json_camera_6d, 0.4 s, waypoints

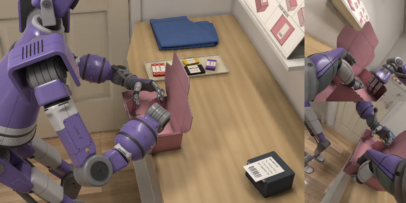R -13 169 1821, 3 87 50, -20 -48 85, 13, tips 15 32 124, 21 59 125, 4 61 125, -13 60 121. L -15 -5 1942, 13 74 -67, -95 28 13, 67, tips 15 -6 125, 21 -88 125, 4 -88 125, -11 -90 122. Base. Camera 2023, 0 -79 -61
{"right": {"position": [-0.013, 0.169, 1.821], "rotation": [-0.978, 0.126, -0.164, -0.205, -0.484, 0.851], "gripper": 0.013, "thumb": [0.015, 0.032, 0.124], "index": [0.021, 0.059, 0.125], "middle": [0.004, 0.061, 0.125], "ring": [-0.013, 0.060, 0.121]}, "left": {"position": [-0.015, -0.005, 1.942], "rotation": [-0.278, -0.617, -0.736, -0.952, 0.279, 0.126], "gripper": 0.067, "thumb": [0.015, -0.006, 0.125], "index": [0.021, -0.088, 0.125], "middle": [0.004, -0.088, 0.125], "ring": [-0.011, -0.090, 0.122]}, "base": [0.000, 0.000, 0.000]}

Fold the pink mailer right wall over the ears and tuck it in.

{"right": {"position": [-0.011, 0.168, 1.822], "rotation": [-0.978, 0.125, -0.164, -0.205, -0.484, 0.851], "gripper": 0.013, "thumb": [0.015, 0.032, 0.124], "index": [0.021, 0.058, 0.125], "middle": [0.004, 0.060, 0.125], "ring": [-0.013, 0.060, 0.121]}, "left": {"position": [-0.015, 0.001, 1.947], "rotation": [-0.245, -0.632, -0.735, -0.962, 0.255, 0.101], "gripper": 0.067, "thumb": [0.014, -0.005, 0.124], "index": [0.021, -0.087, 0.125], "middle": [0.004, -0.087, 0.125], "ring": [-0.018, -0.085, 0.122]}, "base": [0.000, 0.000, 0.000]}
